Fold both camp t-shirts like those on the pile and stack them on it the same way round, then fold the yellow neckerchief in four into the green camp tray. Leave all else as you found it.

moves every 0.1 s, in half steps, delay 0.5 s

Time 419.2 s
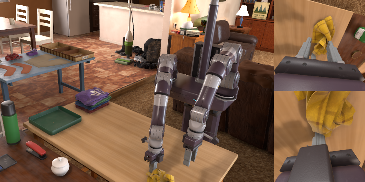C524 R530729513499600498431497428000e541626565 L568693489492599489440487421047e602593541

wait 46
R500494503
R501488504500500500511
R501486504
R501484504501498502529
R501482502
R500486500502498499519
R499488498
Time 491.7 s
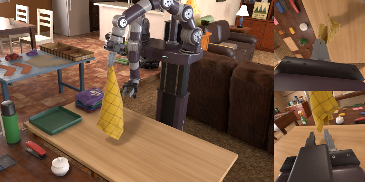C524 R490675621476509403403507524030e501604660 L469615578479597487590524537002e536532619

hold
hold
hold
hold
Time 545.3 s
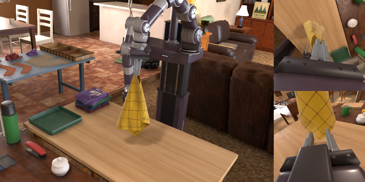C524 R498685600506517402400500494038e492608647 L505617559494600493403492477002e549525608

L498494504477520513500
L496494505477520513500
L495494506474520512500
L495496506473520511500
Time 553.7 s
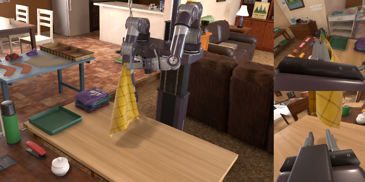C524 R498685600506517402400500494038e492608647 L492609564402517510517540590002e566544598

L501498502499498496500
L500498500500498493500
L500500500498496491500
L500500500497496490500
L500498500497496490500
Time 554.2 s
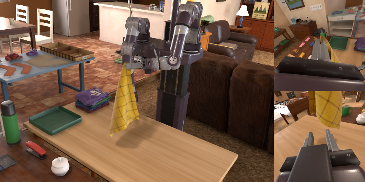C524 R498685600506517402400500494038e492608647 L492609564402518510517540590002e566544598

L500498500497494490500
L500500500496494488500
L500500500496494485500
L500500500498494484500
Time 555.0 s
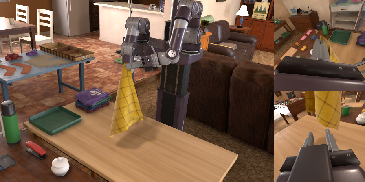C524 R498685600506517402400500494038e492608647 L492609563405532503516540590002e566539602

L499500498498494484500
L499500498498494484500
L500500497496494485500
L502498499496494488500
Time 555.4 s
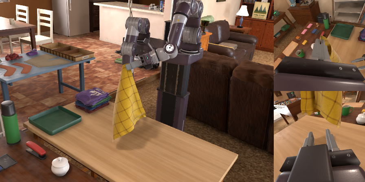C524 R498685600506517402400500494038e492608647 L492610562410543498517540590002e566535606

L501498502496494488500
L500498500497494490500
L500498500497496490500
L500500500498496491500
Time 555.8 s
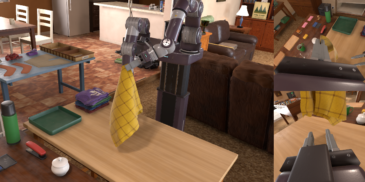C524 R498685600506517402400500494038e492608647 L491610561416554492517540590002e565530609

L500500500500496493500
L501498502498498494500
L501498502
L501498502499500498500
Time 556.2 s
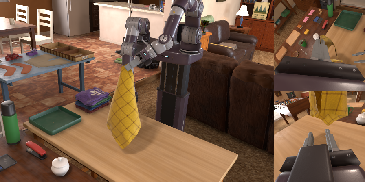C524 R498685600506517402400500494038e492608647 L491610561421560488516540590002e564529611

hold
hold
hold
hold
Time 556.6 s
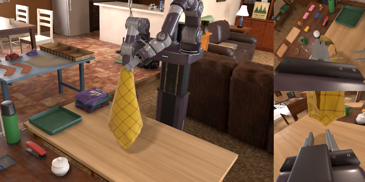C524 R498685600506517402400500494038e492608647 L491611560425564485517540590002e563527612

L501498504
L499498506
hold
hold
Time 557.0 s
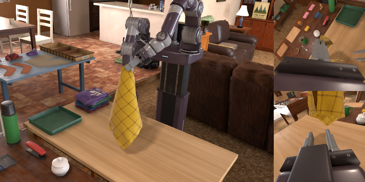C524 R498685600506517402400500494038e492608647 L491611560425564485517540590002e563527612

hold
hold
hold
hold
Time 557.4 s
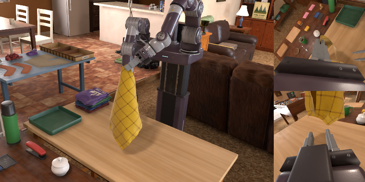C524 R498685600506517402400500494038e492608647 L491611560425564485517540590002e563527612

hold
hold
hold
hold
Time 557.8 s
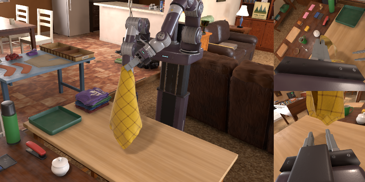C524 R498685600506517402400500494038e492608647 L491611560425564485517540590002e563527612

hold
hold
hold
hold
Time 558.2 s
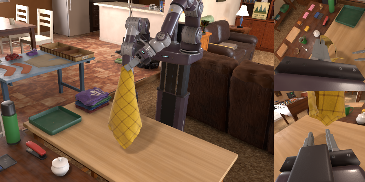C524 R498685600506517402400500494038e492608647 L491611560425564485517540590002e563527612

hold
hold
hold
hold
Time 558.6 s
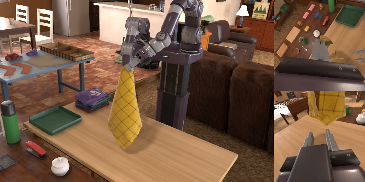C524 R498685600506517402400500494038e492608647 L491611560425564485517540590002e563527612

hold
hold
hold
hold
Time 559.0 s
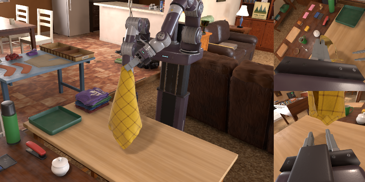C524 R498685600506517402400500494038e492608647 L491611560425564485517540590002e563527612

hold
hold
hold
R505496494500504500500
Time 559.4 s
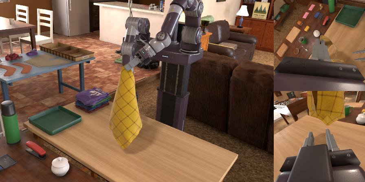C524 R498685600506517402400500494038e492608647 L491611560425564485517540590002e563527612

R509492486500510500500
R511492482498512501500
R512492483498514501500
R511492484498514501500
R511492484498512501497
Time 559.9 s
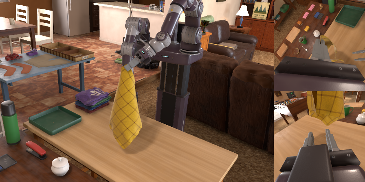C524 R498685600506517402400500494038e492608647 L491611560425564485517540590002e563527612

R509492486500512500500
R509492486500514500500
R510492483498514501500
R511492482498514501500
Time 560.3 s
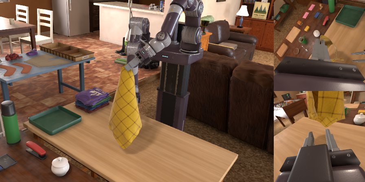C524 R501683596496516401400500504038e504607644 L491611560425564485517540590002e563527612

R511492484498514501500
R511492484498514501500
R509490486498512501500
R510492487500512500500
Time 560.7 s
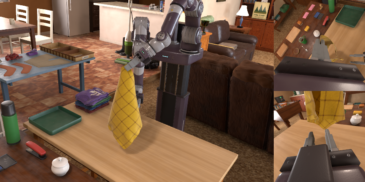C524 R503682592488516402401500512035e510605643 L491611560425564485517540590002e563527612

R507494492
hold
hold
hold
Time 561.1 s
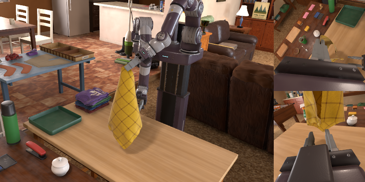C524 R506680587477514404403500523035e521604642 L491611560425564485517540590002e563527612

hold
hold
hold
hold
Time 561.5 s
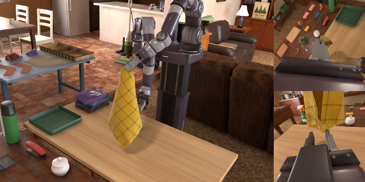C524 R507680586473515405404500527035e523603642 L491611560425564485517540590002e563527612

R498500497503502498500
R494500489508504497500
R493500488510506497500
R493500488512506496497
R495500486511506494500
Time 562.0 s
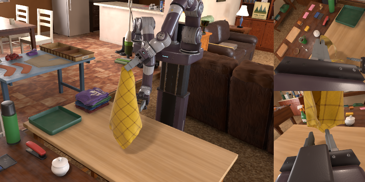C524 R507680586473515405404500527035e523603642 L491611560425564485517540590002e563527612

R493500488509504496500
R493500488510504497500
R495500486512506496500
R496500488512506496500
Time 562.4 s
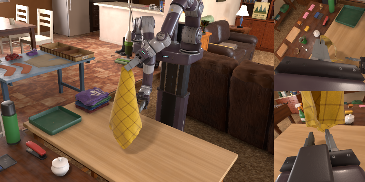C524 R506680584471519406405500530035e523601641 L491611560425564485517540590002e563527612

R496500488510504497500
R493500488509504496500
R494500489509504496500
R496500495
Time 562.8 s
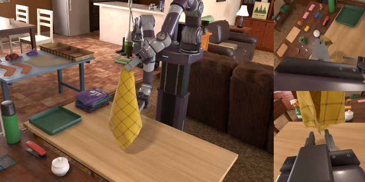C524 R505680580468528409406501533032e523596639 L491611560425564485517540590002e563527612

R497498500502502499500
hold
hold
R501498504500500500494
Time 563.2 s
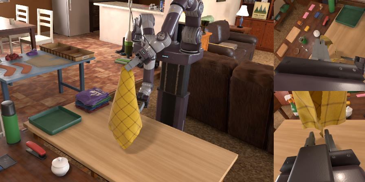C524 R503681577466536413407501537032e523593637 L491611560425564485517540590002e563527612

hold
hold
hold
R500498503500500500495
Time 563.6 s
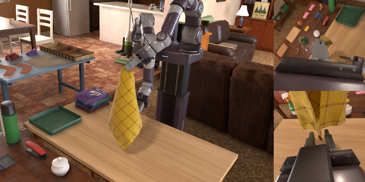C524 R503681575465538415408501538032e522591637 L491611560425564485517540590002e563527612

hold
R500498503500500500495
hold
R501498502500500500495
